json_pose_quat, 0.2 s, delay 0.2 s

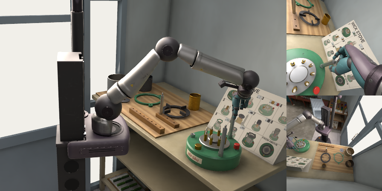R 638 -47 195, 0 0 -100, 40 92 0, 14, tips 15 26 124, 15 67 125, 6 44 74, -10 40 66, -21 39 59. Base. Camera -98 -1204 776, 23 90 -37, 97 -22 6
{"arm": {"position": [0.638, -0.047, 0.195], "rotation": [0.001, 0.205, 0.979, 0.001], "gripper": 0.014, "thumb": [0.015, 0.026, 0.124], "index": [0.015, 0.067, 0.125], "middle": [0.006, 0.044, 0.074], "ring": [-0.010, 0.040, 0.066], "little": [-0.021, 0.039, 0.059]}, "base": [0.000, 0.000, 0.000]}

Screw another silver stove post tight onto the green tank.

{"arm": {"position": [0.638, -0.046, 0.195], "rotation": [0.000, 0.222, 0.975, 0.002], "gripper": 0.007, "thumb": [0.015, 0.031, 0.124], "index": [0.015, 0.063, 0.125], "middle": [0.006, 0.043, 0.074]}}
